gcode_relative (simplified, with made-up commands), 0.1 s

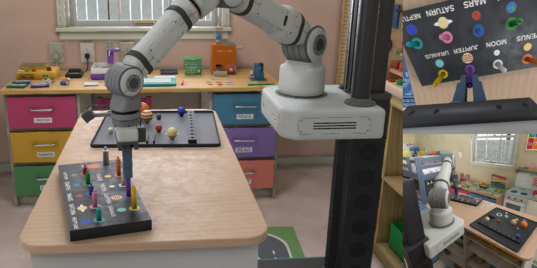R 596 415 90, 0 0 -100, 12 -99 0, 9. Base. Camera 527 1598 553, -9 -95 -30, -100 9 1

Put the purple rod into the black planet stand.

G91 G1 X0.0 Y-0.2 Z-3.3 A0.0 B0.0 C0.0 S0.0
